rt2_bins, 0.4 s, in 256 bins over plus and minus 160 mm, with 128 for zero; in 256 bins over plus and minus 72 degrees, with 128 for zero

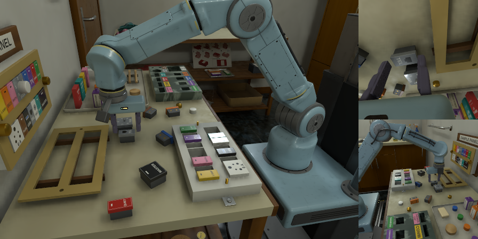R 629 14 45, 0 0 -100, 100 0 0, 51. Camera 576 600 388, -17 -86 -48, -98 19 2

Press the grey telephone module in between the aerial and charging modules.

0 126 128 122 128 128 128 77
